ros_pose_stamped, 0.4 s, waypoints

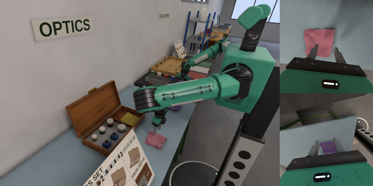R 432 -412 138, 1 14 -99, -100 0 -1, 50. L 417 181 61, 0 2 -100, -10 -100 -2, 55. Base. Camera 155 1039 829, 38 -79 -48, -88 -46 6
right_pose: {position: {x: 0.4317, y: -0.4117, z: 0.1378}, orientation: {x: -0.706, y: 0.705, z: 0.045, w: 0.053}}
right_gripper: {position: 0.0497}
left_pose: {position: {x: 0.4171, y: 0.1812, z: 0.0610}, orientation: {x: -0.999, y: 0.048, z: -0.002, w: 0.011}}
left_gripper: {position: 0.0553}
base: {forward: 0.0000, left: 0.0000, turn_left: 0.000}

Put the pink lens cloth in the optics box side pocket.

right_pose: {position: {x: 0.4317, y: -0.4117, z: 0.1376}, orientation: {x: -0.706, y: 0.705, z: 0.045, w: 0.053}}
left_pose: {position: {x: 0.4140, y: 0.1767, z: 0.0143}, orientation: {x: -0.999, y: 0.041, z: -0.001, w: 0.011}}
base: {forward: 0.0002, left: 0.0000, turn_left: 0.000}
